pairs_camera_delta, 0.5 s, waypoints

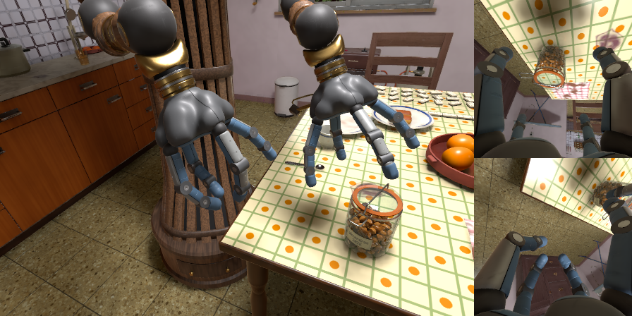R -18 56 469, 40 88 27, 61 -3 -79, 40, tips 0 -30 179, 125 0 171, 0 30 179, -30 0 179. L 258 5 562, 37 92 12, 1 -13 99, 195, tips 0 110 179, 110 0 179, 0 -110 179, -110 0 179. Camera 517, -7 -83 -55

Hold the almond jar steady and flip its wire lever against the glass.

R: position x=+6 y=+4 z=-5 rotation rx=-0.6 ry=+0.2 rz=-0.3 grip=-1 thumb thumb_x=+0 thumb_y=+0 thumb_z=+1 index index_x=+0 index_y=+0 index_z=+0 middle middle_x=+0 middle_y=+0 middle_z=+0 ring ring_x=+0 ring_y=+0 ring_z=+0 | L: position x=-2 y=+10 z=-6 rotation rx=-0.7 ry=+1.9 rz=-0.1
